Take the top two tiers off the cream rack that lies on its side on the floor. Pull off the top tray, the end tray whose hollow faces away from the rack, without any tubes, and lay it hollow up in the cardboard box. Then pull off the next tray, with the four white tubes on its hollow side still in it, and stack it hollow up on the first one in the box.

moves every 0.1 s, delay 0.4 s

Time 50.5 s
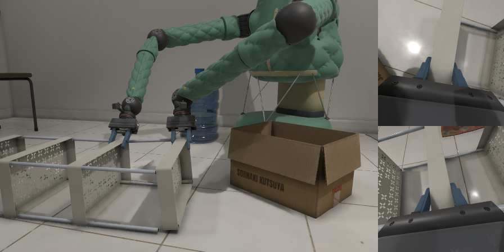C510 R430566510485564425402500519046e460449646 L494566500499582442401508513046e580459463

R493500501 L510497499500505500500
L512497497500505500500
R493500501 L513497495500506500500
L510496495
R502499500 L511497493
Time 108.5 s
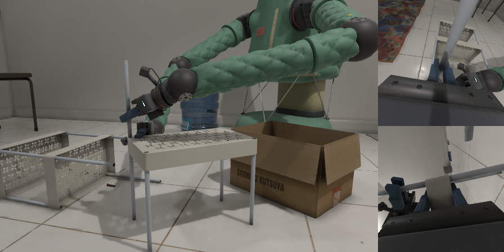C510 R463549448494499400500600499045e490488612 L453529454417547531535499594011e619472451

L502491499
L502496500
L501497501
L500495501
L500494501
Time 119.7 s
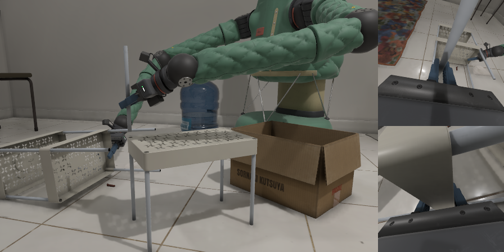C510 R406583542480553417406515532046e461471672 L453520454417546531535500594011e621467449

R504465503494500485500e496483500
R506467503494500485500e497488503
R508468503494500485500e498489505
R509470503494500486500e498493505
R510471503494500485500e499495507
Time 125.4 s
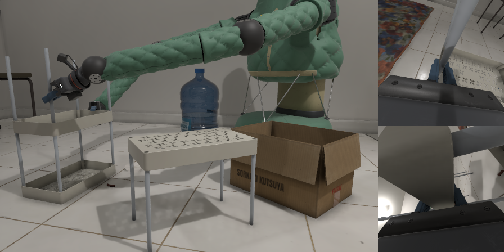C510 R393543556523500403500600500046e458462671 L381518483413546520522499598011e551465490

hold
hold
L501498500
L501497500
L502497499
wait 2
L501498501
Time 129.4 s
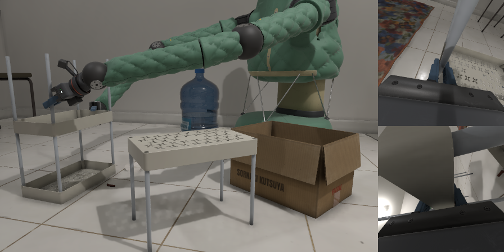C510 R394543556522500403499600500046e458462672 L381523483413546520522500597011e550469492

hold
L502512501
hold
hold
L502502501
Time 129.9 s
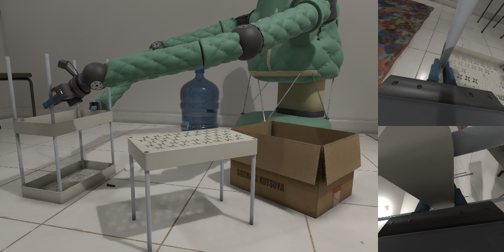C510 R394543556522500403499600500046e458462672 L381524483413545520522499597011e550470493

L502498500
L502496500
L502495500500500499539
L501496500
L502496500
L506494499
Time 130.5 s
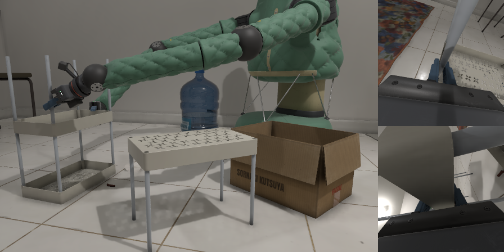C510 R394543556522500403499600500046e458462672 L381524483413546520522499598011e550469492

L512492498
L521488495
L531486492502500500500
R501497500 L539488487505500500500
L546492483509499499500
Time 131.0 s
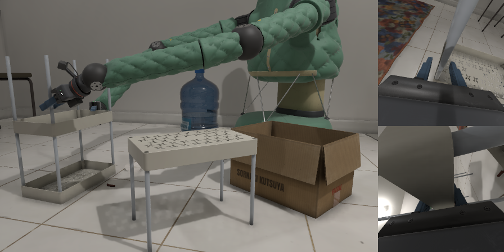C510 R394543556522500402499600500046e458462672 L382524482414546520522499598050e553468489

R503494499499500502500 L549496481512499498500
R506491498499499503500 L550499479514500498500
R510488497500499505500 L550501478515500498500
R515488495500500507500 L551502476515499498500
R517489494500500510500 L550500478514499498500
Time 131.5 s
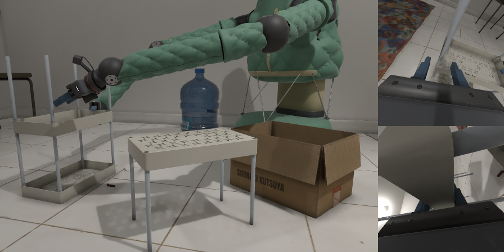C510 R394543556522500402499600500046e458462672 L398520477414545522521492598050e568464473

R518491493500499511500 L550502477515499498500
R515493493501499512500 L550502477515499498500
R511495494502500513500 L550502478515499498526
R505496494502499514500 L550501477515499498500e539513492
R499498495502499516500 L551501477515499498500
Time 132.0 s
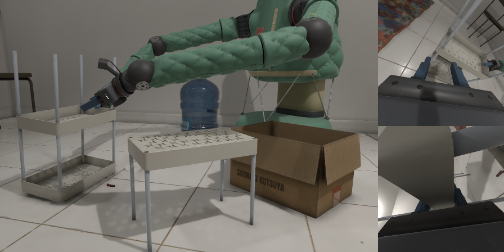C510 R400539554521508403487599505046e456451679 L427520464415542532518465592050e599472458

R493502496502499516500 L551501476515500498500
R489504497502499515500 L548502478514500498500
R485508497502499516500 L550502477514499498500
R483510497502500517500 L550501478515499498500
R482512499502500516500 L550501477515499498500
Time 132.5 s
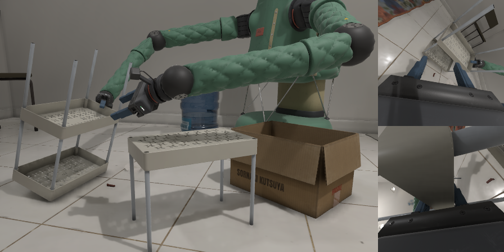C510 R403539551518521404463592513046e454445679 L454522452415535541514440579076e623477452

R481514500503500516500 L550501477515499498500
R484516498503500516500 L550501477514499498500
R487517498503501517500 L550501478514499498500e528498499
R491521498503500517500 L551501477515499498500
R496523497503500516500 L549501478515499498500
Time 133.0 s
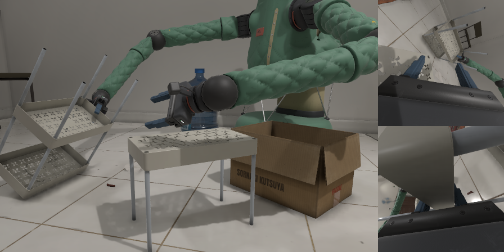C510 R395545549512533406439577520046e455447673 L480524440416526547510421561076e645479451

R504524494503500516500 L544506480515500498500
R510525494503500517500 L541510481516500498500
R518528494503500516500 L536516485517499497500
R522529493503500515500e507529503 L530521490517498497500
R523532493504500514500e509531501 L524526494516499498500
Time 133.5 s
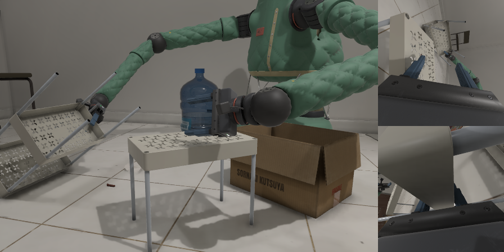C510 R389557548500544410420554526046e456453670 L506525428415516551505407538076e662476450

R522533494504500513500e510534498 L519530496514499498500
R520533495504499512500e512534497 L511530501510499498500
R518532495504499511500e513536495 L506529504506500499500
R515528496503499509500e513533493 L501522505
R513524497502499506500e512527491 L499514504
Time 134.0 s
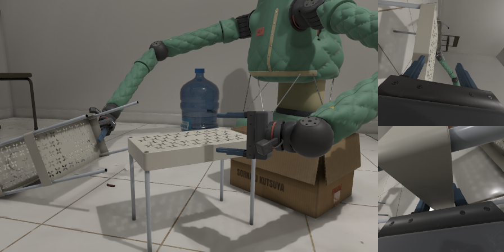C510 R399573544484549414408524531046e460468675 L522536421415504552501400508076e666482453

R510517497502499504500e508517489 L499505503
R509512497502499502500e505511488 L500501502
R506505498e500500488
Re499496490
Re498495490
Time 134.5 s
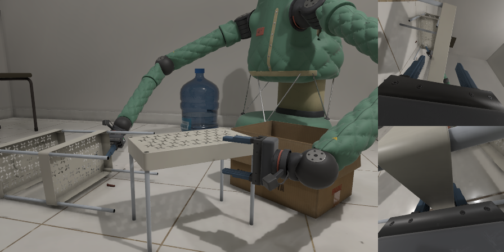C510 R405589542472550418405501532046e468488678 L524549423415500552500400500076e663488456

Re499497492
Re499498493
hold
hold
hold
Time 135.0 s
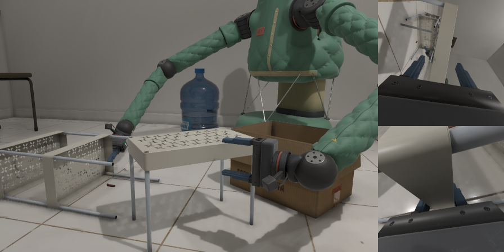C510 R406591541473551418405500532046e468489677 L524549423415501552500400501076e663488456

R502499500500500500530 L496498502
R502500500503500499500e499497491 L492498505
R501500500e498495490 L486498509
Re498496491 L482497511
R501501501500500500500 L479497512
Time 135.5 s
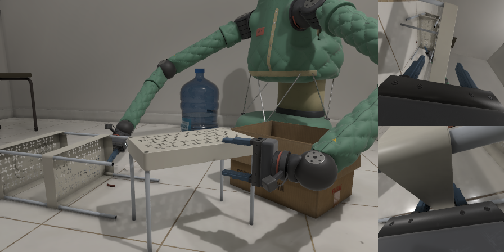C510 R406591541472550418405500532049e469490678 L524549423415501552499400501076e663488456

R501499501 L480497511
L482497511
L486498510
L489498507
R501498500 L493498505
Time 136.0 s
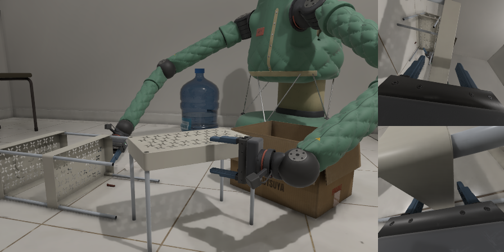C510 R406592541473553420405500532076e468489677 L514549428415501552500400500076e658490456

hold
hold
L500498500500500500460
L500498501500500500460
L500498501500500500460
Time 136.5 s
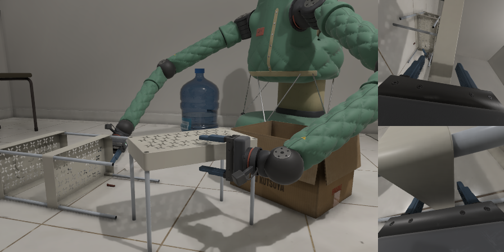C510 R406592541473553420405500532076e468489677 L509549431415501552499400501076e655492457

L500497500500499500460
L500499500500500500490
L500499500500500500490
L500499501500500500490
hold
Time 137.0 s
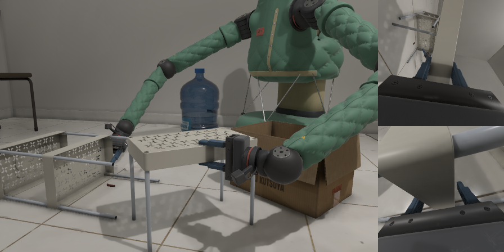C510 R406592541473553420405500532076e468489677 L509549431415500552500400500046e655492457

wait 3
R502496505 L502495501498498499500
R503493510 L502491501496496498500
R506487518 L503484500494493497500
R509481522 L504479501492490496500
R509476527501500500500 L504476502491488494500e526475492
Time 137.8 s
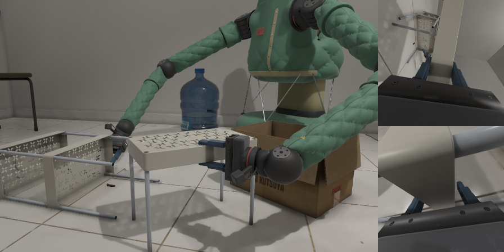C510 R407591542473553420405500532076e468489678 L509548431414501551499400501046e656491457

R509471525503499499500 L503476502491487493500
R508465521505499498500 L501479502493487492500
R506462517507499497500 L500484502493487492500
R505461514508500497500 L497485502493486492500
R504463511508500497500 L497486503494486492500
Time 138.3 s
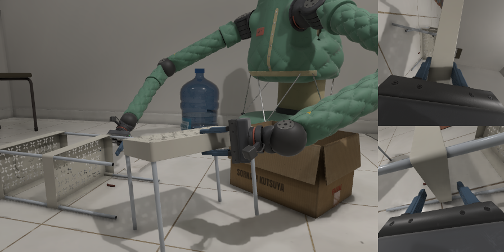C510 R410582553473555421405499532076e466483695 L511539432407517532487402515046e671479453

R504475508506500498500 L497487503495489493500
R502486504503499499500 L498489502496492495500
R502494503502499499500 L497491502497493496500
R501492501 L497491503497493496500
R501495501501500499500 L497490502496493496500
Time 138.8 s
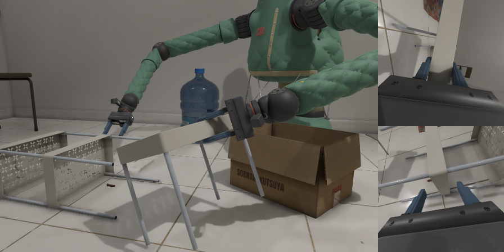C510 R413564560475565428405499532076e458458700 L509533433406535505467408522046e675465449

L497490502496492496500e486484494
L497491503497492496500e488490496
L496491504496491494500e486491496
L493489504494489492500e482493496
L492492505494488490500e475492495
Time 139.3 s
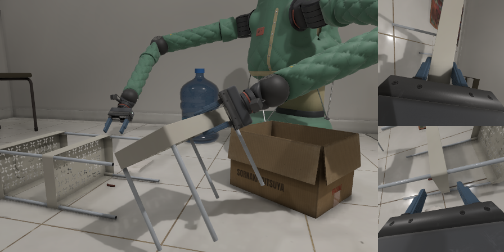C510 R413562561477567429405500531076e457452699 L508530433410543488456413523046e671452445

L492497504495489488500
L491502504495491486500
L490507503495493485500
R501498500 L489510504496494484500
L488512503496494483500
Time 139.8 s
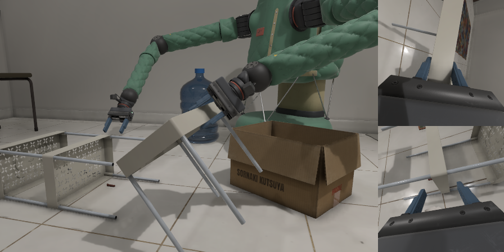C510 R413562561477567429405500531076e457452699 L505528435424555467437425520046e662446443

L487513503496494483500
L487514503496494483500
L487516502497494483500
L486519502497494483500
L485524501497494484500
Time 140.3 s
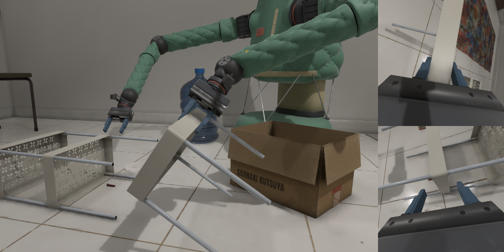C510 R413562561477567429405500531076e457452699 L500534436449572453415450516046e641444442

L485531501497494485500
L485537500498495486500e444519518
L486539499499496486500e447520520
L488536499499496488500e452523521
L490530499499497491500e462522519
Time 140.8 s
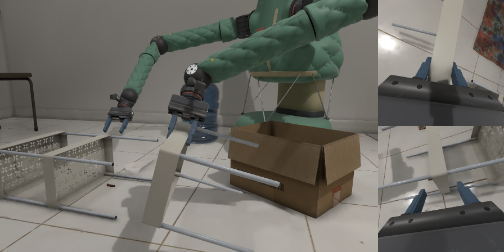C510 R413562561477567429405500531076e457452699 L493548437480581445402480507046e615447446

L494519500499499494500
L498511500
L500503500
R501499500 L500499500500499500500
hold
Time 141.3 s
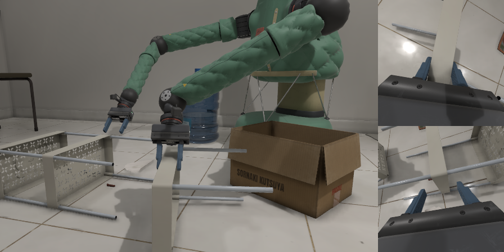C510 R413562561477567429405500531076e457451699 L487565436499583444400500502046e596455454

L500498501
hold
hold
hold
hold
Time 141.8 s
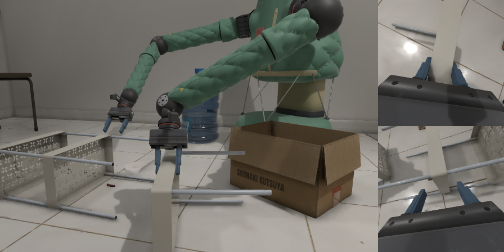C510 R413562561477567429405500531076e457452699 L487567436500582443400500501046e595456455

R501498500
hold
hold
L501498500
hold
L500499500
L500501500
L500501500
L501501500500500500524
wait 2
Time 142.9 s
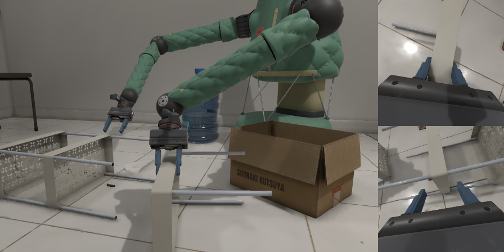C510 R413562561477567429405500531076e457452699 L487568436500582443400500501046e594457455

hold
hold
hold
hold
hold
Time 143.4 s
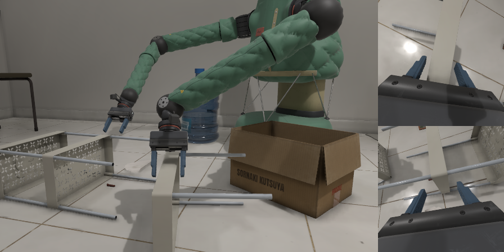C510 R413562561477567429405500531076e457452699 L487568436500583444400500501070e595457455

hold
L500498500501501502500
L499498500502501505500
L498497500503501510500
L497497500505501514500
R501499500 L498497499506501516500
L497496500506501517490
L497496500506501517500
L498496500505502517500
